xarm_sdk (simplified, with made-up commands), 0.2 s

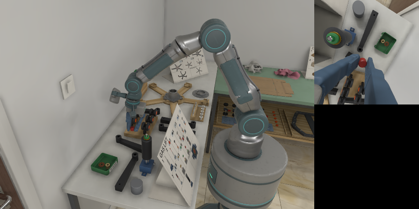R 574 -64 222, 13 -2 -99, 98 -16 13, 20. Base. Camera 446 853 908, 0 -86 -52, -100 -1 1
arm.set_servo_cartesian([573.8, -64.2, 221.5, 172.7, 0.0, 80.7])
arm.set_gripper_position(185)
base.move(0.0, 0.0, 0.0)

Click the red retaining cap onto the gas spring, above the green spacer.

arm.set_servo_cartesian([538.0, -38.1, 255.5, 173.3, -0.1, 80.7])
arm.set_gripper_position(85)
base.move(-0.2, 0.0, 0.0)
